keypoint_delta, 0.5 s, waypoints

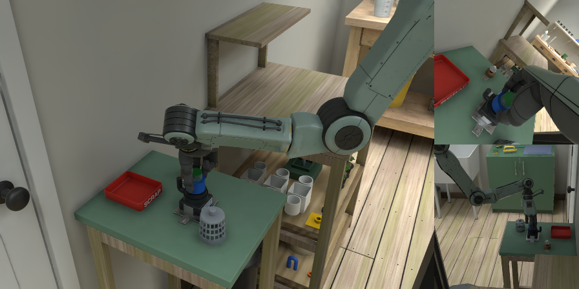R -52 672 896, 0 100 0, 33 1 94, 46, tips 19 22 149, 31 87 150, 8 87 150, -13 48 80. Camera 772, 0 53 85, 100 -1 0

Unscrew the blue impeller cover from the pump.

R500500500520501514480501484t502529494i499486497m500486496r500500494
